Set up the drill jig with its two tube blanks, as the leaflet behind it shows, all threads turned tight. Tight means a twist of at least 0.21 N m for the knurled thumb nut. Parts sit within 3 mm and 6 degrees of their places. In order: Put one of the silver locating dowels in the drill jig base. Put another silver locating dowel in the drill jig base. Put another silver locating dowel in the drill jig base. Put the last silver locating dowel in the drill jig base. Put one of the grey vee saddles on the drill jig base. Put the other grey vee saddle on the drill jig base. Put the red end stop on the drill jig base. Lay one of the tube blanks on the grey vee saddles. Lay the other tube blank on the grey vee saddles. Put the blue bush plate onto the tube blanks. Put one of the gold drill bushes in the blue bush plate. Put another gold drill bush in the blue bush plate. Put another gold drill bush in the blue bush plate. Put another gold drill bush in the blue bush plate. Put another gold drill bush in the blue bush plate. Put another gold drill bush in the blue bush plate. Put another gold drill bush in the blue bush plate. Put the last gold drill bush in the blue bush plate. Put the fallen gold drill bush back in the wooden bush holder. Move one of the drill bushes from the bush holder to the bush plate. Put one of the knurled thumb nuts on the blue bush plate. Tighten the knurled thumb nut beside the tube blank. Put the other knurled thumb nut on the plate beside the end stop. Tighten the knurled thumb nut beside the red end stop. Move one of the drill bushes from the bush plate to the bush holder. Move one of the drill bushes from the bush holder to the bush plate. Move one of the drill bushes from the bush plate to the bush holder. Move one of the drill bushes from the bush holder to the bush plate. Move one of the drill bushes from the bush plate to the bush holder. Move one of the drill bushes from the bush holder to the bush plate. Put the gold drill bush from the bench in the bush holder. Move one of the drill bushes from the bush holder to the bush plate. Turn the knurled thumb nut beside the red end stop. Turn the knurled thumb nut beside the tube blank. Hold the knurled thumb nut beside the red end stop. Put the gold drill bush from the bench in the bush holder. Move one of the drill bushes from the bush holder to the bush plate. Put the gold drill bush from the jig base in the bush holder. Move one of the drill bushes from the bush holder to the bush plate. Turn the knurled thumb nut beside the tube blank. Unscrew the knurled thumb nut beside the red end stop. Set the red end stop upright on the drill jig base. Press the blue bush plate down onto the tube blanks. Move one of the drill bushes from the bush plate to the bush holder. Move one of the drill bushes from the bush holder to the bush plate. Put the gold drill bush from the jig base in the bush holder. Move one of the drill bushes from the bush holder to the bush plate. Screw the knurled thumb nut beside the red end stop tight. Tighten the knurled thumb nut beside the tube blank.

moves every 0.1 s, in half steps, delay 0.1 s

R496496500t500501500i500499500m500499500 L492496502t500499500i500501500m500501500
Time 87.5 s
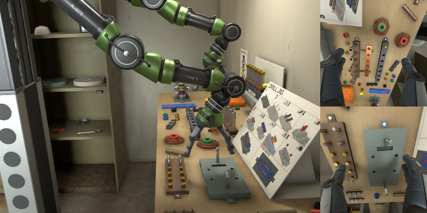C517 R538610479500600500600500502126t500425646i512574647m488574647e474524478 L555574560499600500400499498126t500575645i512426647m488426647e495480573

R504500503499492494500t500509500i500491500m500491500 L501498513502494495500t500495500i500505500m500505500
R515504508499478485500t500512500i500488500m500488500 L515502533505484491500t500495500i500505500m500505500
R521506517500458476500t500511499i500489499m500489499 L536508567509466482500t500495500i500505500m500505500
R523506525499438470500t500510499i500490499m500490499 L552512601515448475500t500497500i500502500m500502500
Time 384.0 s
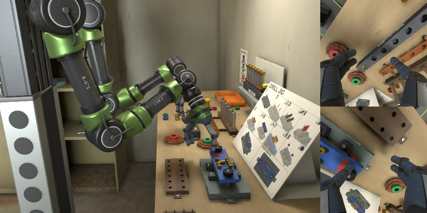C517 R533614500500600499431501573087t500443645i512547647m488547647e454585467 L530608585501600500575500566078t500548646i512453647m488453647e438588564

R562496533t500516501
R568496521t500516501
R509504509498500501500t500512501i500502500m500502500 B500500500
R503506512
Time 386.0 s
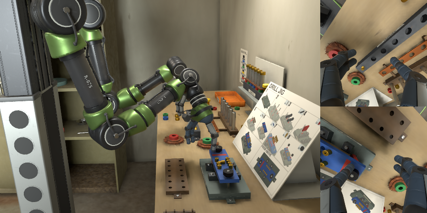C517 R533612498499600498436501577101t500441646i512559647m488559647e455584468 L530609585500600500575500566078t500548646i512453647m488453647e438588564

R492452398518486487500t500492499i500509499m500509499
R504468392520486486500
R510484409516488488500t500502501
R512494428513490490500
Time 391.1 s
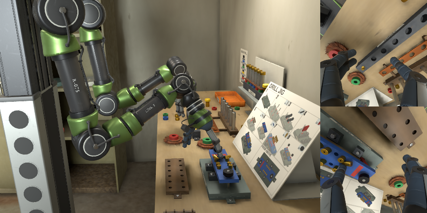C517 R533613489509599512429498570126t500426646i512574646m488574646e443587458 L530608585500600500575500566078t500548646i512453647m488453647e438588564

hold
hold
hold
R499490498t500500499
R498478496
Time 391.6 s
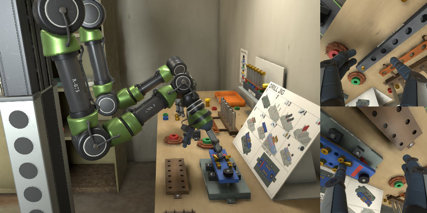C517 R533613489509599512429498570126t500426647i512574646m488574646e444587458 L530608585500600500575500566078t500548646i512453647m488453647e438588564

R498470496
R498466496t500499499
R498464496t500499500
R498466496
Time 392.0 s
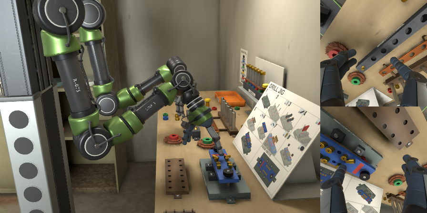C517 R533609488509599512429498570126t500426645i512574646m488574646e445587459 L530608585500600500575500566078t500548646i512453647m488453647e438588564

R498474496
hold
hold
hold
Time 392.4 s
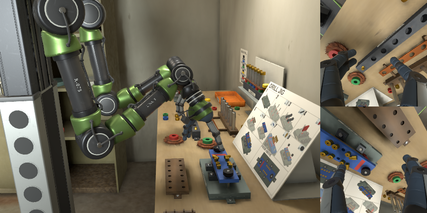C517 R533605488509599512429498570126t500425646i512574646m488574646e446587459 L530608585500600500575500566078t500548646i512453647m488453647e438588564

hold
hold
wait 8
R496498500500516500500t500504500i500495500m500496500
R493498499500532500500t500512500i500488500m500488500
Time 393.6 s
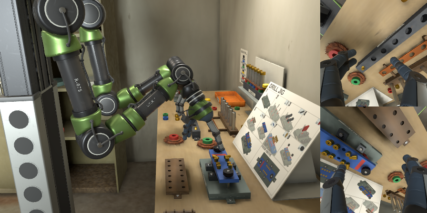C517 R533605488509599512429498570126t500425646i512574646m488574647e446587459 L530608585500600500575500566078t500548646i512453647m488453647e438588564

R491498500500546500500i500488500m500488500
R493498499499554498500t500510500i500489500m500489500
R512492501500556491500t500510500i500489500m500489500
R534488506504558480500t500511500i500488500m500489500
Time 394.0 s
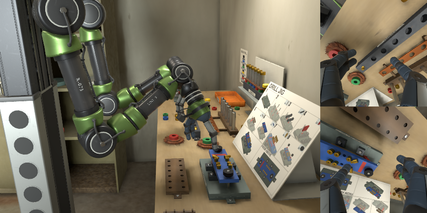C517 R533605488512599510447498585103t500438646i512559647m488559647e448587461 L530608585500600500575500566078t500548646i512453647m488453647e438588564

R565480511509562467500t500510500i500489500m500489500
R588476514515566457500t500510499i500488496m500489497
R603472513523570454500t500510496i500488492m500488493
R605474512531572454500t500511491i500487485m500487487
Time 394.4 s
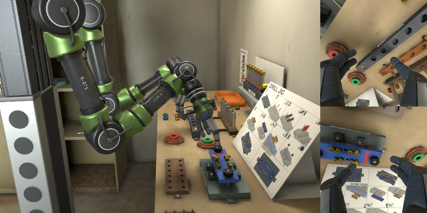C517 R543602490530595508477499597075t500452645i512543645m488544645e453586464 L530608585500600500575500566078t500548646i512453647m488453647e438588564

R600478510541572456500t500514485i500489488m500488487
R591484510550570461500t500512487i500490492m500489491
R580488511557568466500t500511492i500490497m500490496
R570492511564568472500t500510497i500489499m500490498
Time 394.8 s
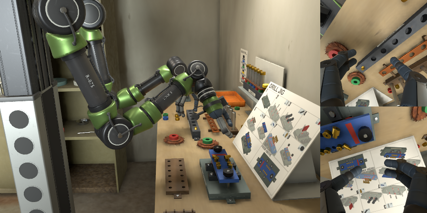C517 R559599492554583510513480597043t500468631i512528631m488529631e460583467 L530609585500600500575500566078t500548646i512453647m488453647e438588564

R557496513568566479500t500511500i500495500m500495500
R547500515570566485500t500505500i500495500m500495500
R537502518569564492500t500504500
R529502519570566498500t500502499m500498499
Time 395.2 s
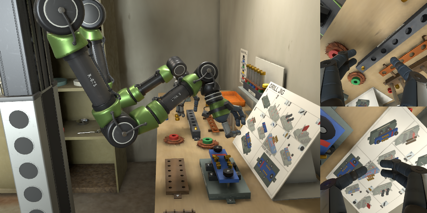C517 R569598494568571516540446574025t500478630i512520631m488521631e464582467 L530608585500600500575500566078t500548646i512453647m488453647e438588564

R520502519571566504500t500502500m500498500
R511504519570566511500t500502499i500498499m500498499
R504506518568566517500t500501500i500500501m500499500
R497508517566566522500i500501500
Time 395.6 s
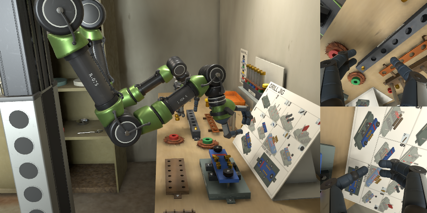C517 R572599497573567516560427532021t500480629i512518630m488518630e467581466 L530609585500600500575500566078t500548646i512453647m488453647e438588564

R490508516564566527500
R484508512561566531500
R476508509557566537500
R469508506555566542500
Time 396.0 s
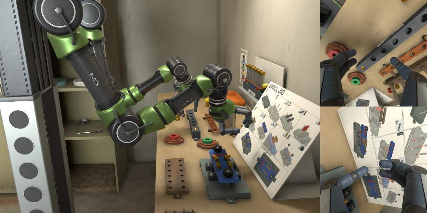C517 R571600500569571514573433484021t500481629i512519630m488518630e469580465 L530609585500600500575500566078t500548646i512453647m488453647e438588564

R462508500551566547500i500499500
R457508494548566550500
R451506485543566553500
R447506476538568557500
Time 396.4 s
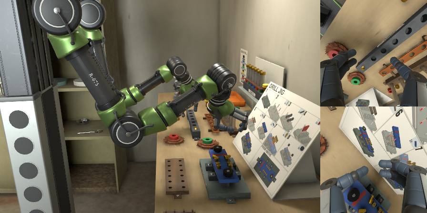C517 R566602500555582513572461443021t500481629i512518630m488518630e470580463 L530609585500600500575500566078t500548646i512453647m488453647e438588564

R440504466530568559500
R435504456524570560500
R427506444517572559500
R421508436509576557500
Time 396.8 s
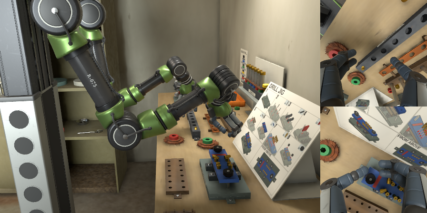C517 R556603495532594512553492416021t500481629i512518630m488518630e469581460 L530609585500600500575500566078t500548646i512453647m488453647e438588564

R412512431500578555500
R412514431493580552500
R426514442491584542500
R446512457490588531500
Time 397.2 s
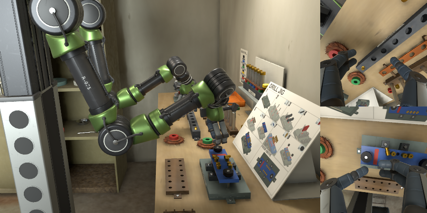C517 R543605485508600505515503401021t500481629i512518630m488518630e463583456 L530608585500600500575500566078t500548646i512453647m488453647e438588564

R472508473495592518500
R491506486497594508500
R506504493498594501500
R509504496499594498500
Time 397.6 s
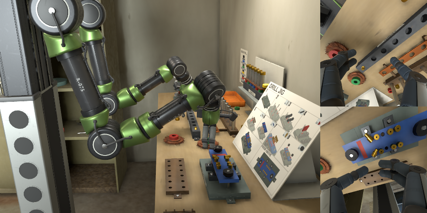C517 R538607480498600501467500406021t500481629i512518630m488518630e456585455 L530608585500600500575500566078t500548646i512453647m488453647e438588564

R512506497498594496500
R510506498498590496500
R508506498498580496500
R506506499498568496500
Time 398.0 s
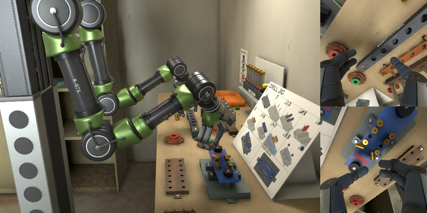C517 R540608480499600500426499433021t500481629i512518630m488518630e450587455 L530608585500600500575500566078t500548646i512453647m488453647e438588564

R504510500499552498500
R500514500499536498500
R498512501499522498500
hold
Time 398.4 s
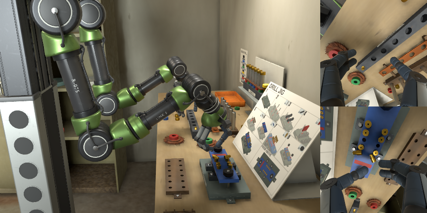C517 R541609480499600500411500454021t500481629i512518630m488518630e448587456 L530608585500600500575500566078t500548646i512453647m488453647e438588564

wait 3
R499498498
hold
R499502498
R497512499
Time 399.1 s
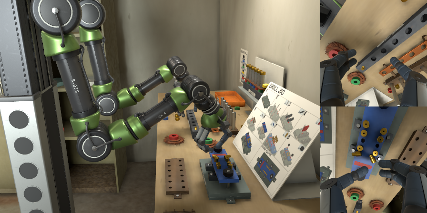C517 R541610480500600500409500459021t500481629i512518630m488518630e447587456 L530608585500600500575500566078t500548646i512453647m488453647e438588564

R497520499
R497526499
R497528499
R498528501
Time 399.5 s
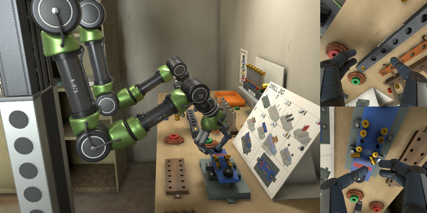C517 R541613479500600500409500459021t500481629i512518630m488518630e446587456 L530608585500600500575500566078t500548646i512453647m488453647e438588564

R498524501
R498518501
hold
R497504499
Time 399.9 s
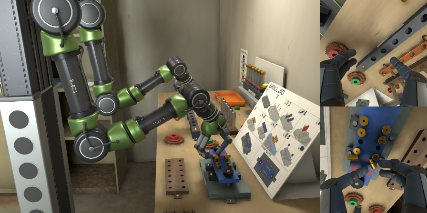C517 R541617480500600500409500459021t500481629i512518630m488518630e445587455 L530608585500600500575500566078t500548646i512453647m488453647e438588564

hold
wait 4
R497500499
R497502499
hold
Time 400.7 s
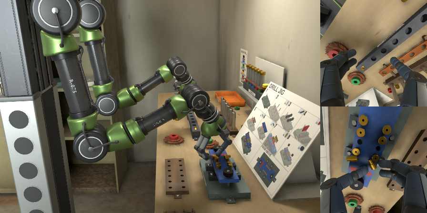C517 R541617480500600500409500459021t500481629i512518630m488518630e444587455 L530608585500600500575500566078t500548646i512453647m488453647e438588564

R500500500
hold
hold
hold
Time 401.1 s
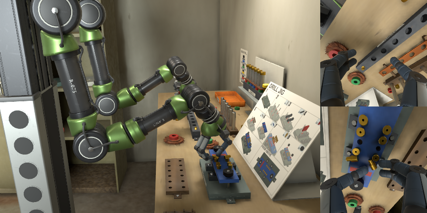C517 R541618480500600500409500459020t500481629i512518630m488518630e444587455 L530608585500600500575500566078t500548646i512453647m488453647e438588564

hold
hold
hold
Rt500504500i500495500m500496500
hold
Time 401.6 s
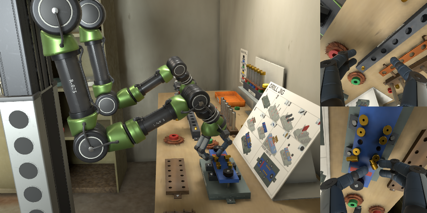C517 R541618480500600500409500459020t500481629i512518630m488518630e444587455 L530608585500600500575500566078t500548646i512453647m488453647e438588564

Rt500504500i500495500m500495500
Rt500504500i500495500m500495500
Rt500504500i500495500m500496500
Rt500504500i500495500m500495500
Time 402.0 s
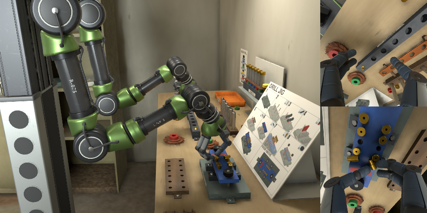C517 R541618480500600500409500459009t500486629i512512630m488512630e444587455 L530608585500600500575500566078t500548646i512453647m488453647e438588564

Rt500499500i500501500m500495500
R497500499m500495500
Rm500495500
R497502499t500502499i500498499m500500499
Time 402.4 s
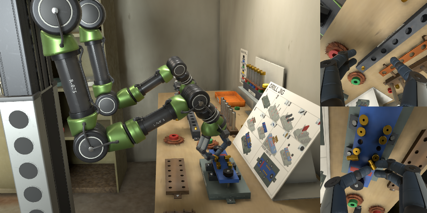C517 R541618480500600500409500459006t500486629i512512631m488507630e444587455 L530608585500600500575500566078t500548646i512453647m488453647e438588564

Rt500504499i500496499m500500499
R497502499
R497502499t500503499
Ri500497499
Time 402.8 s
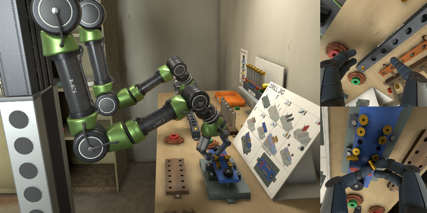C517 R541618480500600500409500459003t500488629i512511631m488506629e444587455 L530608585500600500575500566078t500548646i512453647m488453647e438588564

hold
hold
hold
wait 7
R497492499
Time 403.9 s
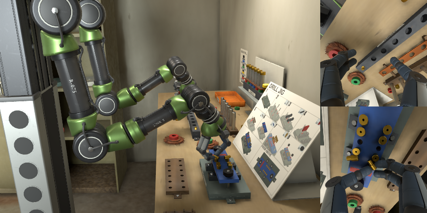C517 R541618480500600500409500459003t500488628i512511631m488506629e444587455 L530608585500600500575500566078t500548646i512453647m488453647e438588564

R497484499
R497478499
R498474501i500496498
R498480501
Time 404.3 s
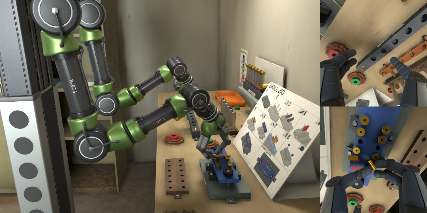C517 R541616479500600500409500459003t500488629i512511631m488506629e445587455 L530608585500600500575500566078t500548646i512453647m488453647e438588564

hold
hold
hold
hold
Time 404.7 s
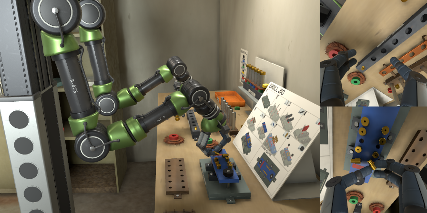C517 R541614480500600500409500459003t500488629i512511631m488506629e445587455 L530608585500600500575500566078t500548646i512453647m488453647e438588564

hold
hold
hold
hold
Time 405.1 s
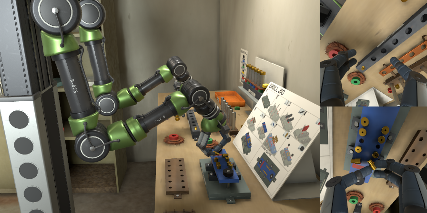C517 R541614480500600500409500459003t500488629i512511631m488506629e445587455 L530608585500600500575500566078t500548646i512453647m488453647e438588564

R496482497500496500500
R489466492500492500500
R469460472502478499500
R446466450502464499500
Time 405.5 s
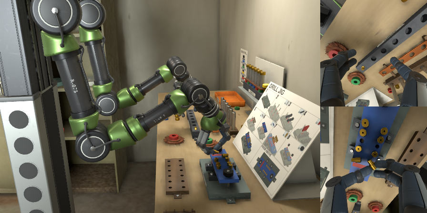C517 R541612479500600500409500457003t500488629i512511631m488506629e446587456 L530608585500600500575500566078t500548646i512453647m488453647e438588564

R420486429501450502500
R407502416500440500500
R400522410500436500500
R401536412500434500500
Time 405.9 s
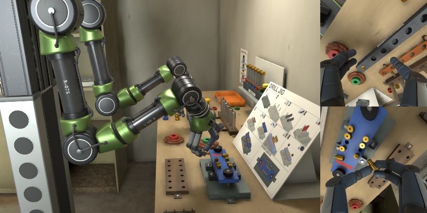C517 R529609469500600500424500435003t500488629i512511631m488506629e438588453 L530608585500600500575500566078t500548646i512453647m488453647e438588564

R407552420500436500500
R418562428500438500500
R436570444500446500500
R453570460500454500500
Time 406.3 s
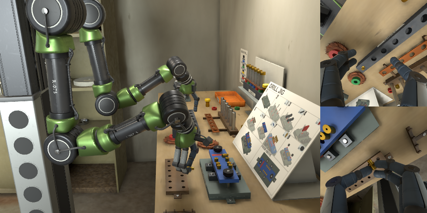C517 R515617457500600501450501414003t500488629i512511631m488506629e426588454 L530608585500600500575500566078t500548646i512453647m488453647e438588564

R472562478500466500500
R484550490500476500500
R493532494
hold
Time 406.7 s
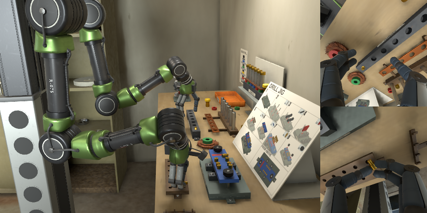C517 R511627453500600501466501406003t500488629i512511631m488506629e422587456 L530608585500600500575500566078t500548646i512453647m488453647e438588564

R497506499
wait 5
R500500500
hold
hold
hold
